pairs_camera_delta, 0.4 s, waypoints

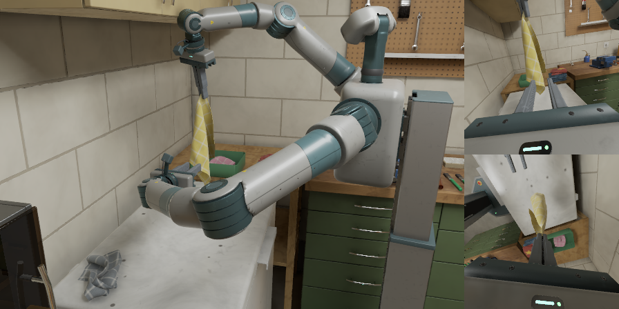R -102 -215 1371, 12 81 57, -75 -30 59, 2. L -132 42 1275, 32 -24 92, 95 10 -30, 31. Base. Camera 665, 1 -95 -30

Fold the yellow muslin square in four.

R: position x=+2 y=+2 z=+0 rotation rx=+0.0 ry=+0.0 rz=+0.0 grip=-2 | L: position x=+7 y=+1 z=+4 rotation rx=+0.0 ry=-1.9 rz=-0.7 | base forward=+0 left=+0 turn_left=+0.0
